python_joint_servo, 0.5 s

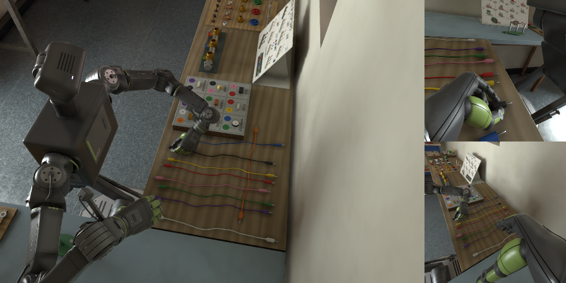R joints 73 74 -25 106 -52 97 -163, 323 -280 377, -31 39 -87, 77 64 1, 96, tips 15 -12 123, 21 106 124, 4 106 125, -13 107 122, -28 104 102. L joints 38 46 -51 91 112 -97 -38, 300 185 11, -71 -1 -71, -1 100 0, 1, tips 17 -35 122, 17 -60 124, 6 -44 71, -10 -40 63, -21 -39 57. Torso joints 395. Base. Camera 578 -639 1247, -8 58 -81, 99 16 2
right.servo_j([1.267, 1.293, -0.440, 1.846, -0.908, 1.699, -2.837])
right.gripper.move(0.096)
right.move_thumb(0.015, -0.012, 0.123)
right.move_index(0.021, 0.106, 0.124)
right.move_middle(0.004, 0.106, 0.125)
right.move_ring(-0.013, 0.107, 0.122)
right.move_little(-0.028, 0.104, 0.102)
left.servo_j([0.670, 0.808, -0.887, 1.588, 1.957, -1.685, -0.665])
left.gripper.move(0.001)
left.move_thumb(0.017, -0.035, 0.122)
left.move_index(0.017, -0.060, 0.124)
left.move_middle(0.006, -0.044, 0.071)
left.move_ring(-0.010, -0.040, 0.063)
left.move_little(-0.021, -0.039, 0.057)
torso.move(0.395)
base.move(0.000, 0.000, 0.000)

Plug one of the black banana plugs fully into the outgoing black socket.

right.servo_j([1.268, 1.293, -0.440, 1.846, -0.908, 1.699, -2.836])
left.servo_j([0.659, 0.813, -0.879, 1.589, 1.968, -1.682, -0.682])
left.gripper.move(0.000)
left.move_thumb(0.016, -0.040, 0.121)
left.move_index(0.016, -0.054, 0.123)
left.move_middle(0.006, -0.044, 0.066)
left.move_ring(-0.010, -0.040, 0.058)
left.move_little(-0.021, -0.040, 0.053)
